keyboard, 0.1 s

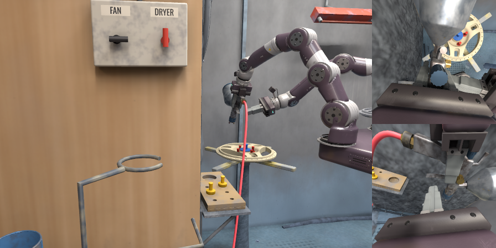R 315 211 1424, -96 29 -5, -21 -55 81, 0. L 258 178 1448, -13 91 40, 99 12 5, 27. Base. Camera 473, 0 19 98, 100 0 0

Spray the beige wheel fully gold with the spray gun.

L> s1 x27
